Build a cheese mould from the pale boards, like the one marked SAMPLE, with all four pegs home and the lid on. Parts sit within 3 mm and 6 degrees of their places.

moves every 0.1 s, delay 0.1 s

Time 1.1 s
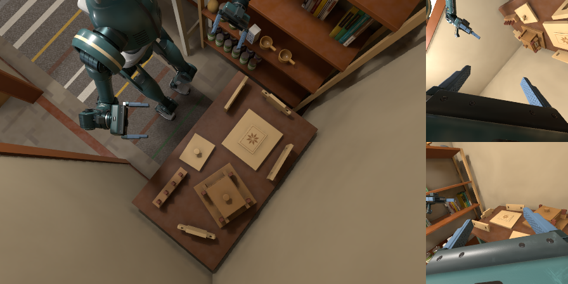C583 R440710297600507502502497400110e371771330 L514708378466507406587542472110e500753477

hold
B503498501
B509492503
B519485506
B528478509
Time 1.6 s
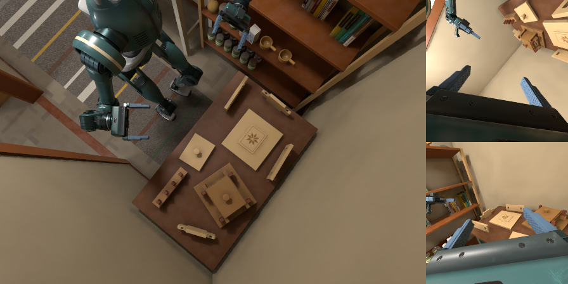C583 R441710294600507503503497400110e372771328 L516708376467507406587542473110e501753475

B535472511
B539469512
B541468513
B540468513
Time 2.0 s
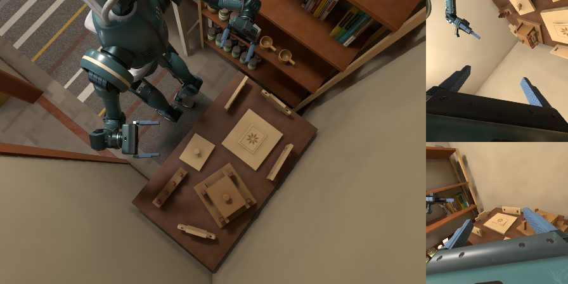C583 R453710277600507506506497400110e382771310 L524708361470507405588542476110e505753462

B537470512
B531475510
B524481508
B516488505
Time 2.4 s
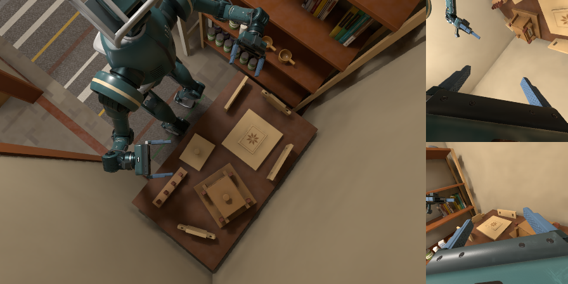C583 R465710260599507509510497400110e393771290 L533709346473507404588542479110e511753446

hold
hold
hold
hold
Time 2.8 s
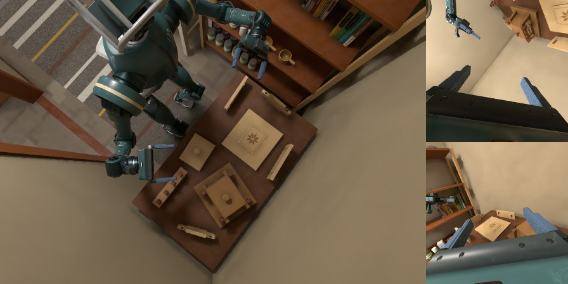C583 R467710258599507510510497401110e396771286 L535708345474507404588542479110e513753442

hold
hold
hold
L509511498504499500460
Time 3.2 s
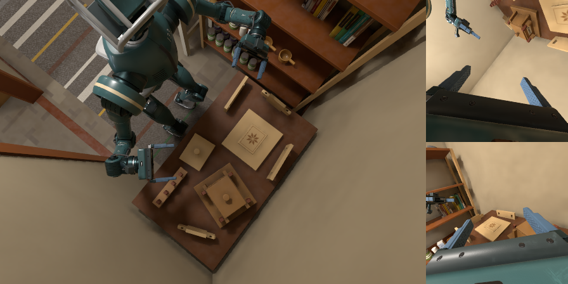C583 R467710258599507510510497401110e396771286 L535708345474507404588542479110e513753442

L520524496510498500460
L530536494520494501460
L535543494530490501460
L537546496535487501460
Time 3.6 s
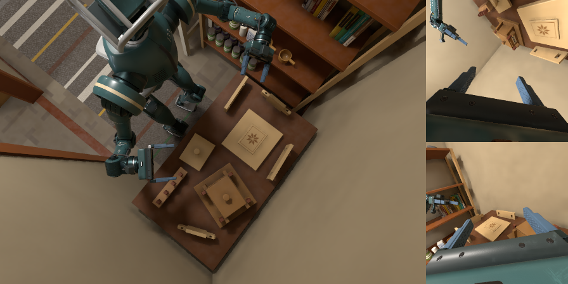C583 R467710258599507510510497401110e396771286 L544720343479527406589546494084e516750443

L539547497536484500464
L539547498535482498500e522477480
L539546499534480496500e519482473
L539546499532478494500
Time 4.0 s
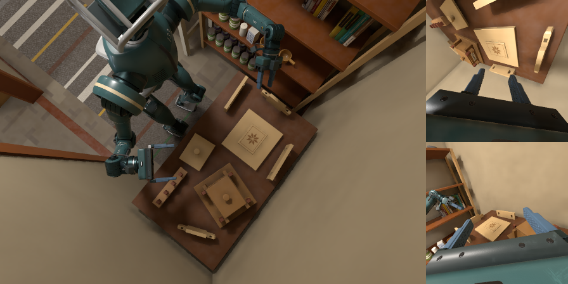C583 R467710258599507510510497401110e396771286 L561740342499571430585538537048e527737439

L538544499530477492500
L534542499525479492500
L529538499519483492500
L519530499512490495500
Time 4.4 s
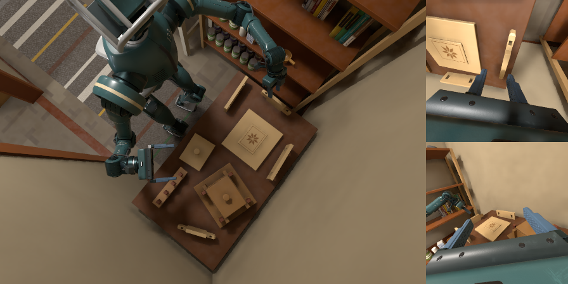C583 R467710258599507510510497401110e396771286 L576759342524591467569508572043e533732426

L511521498
L504512498501499499500
hold
hold
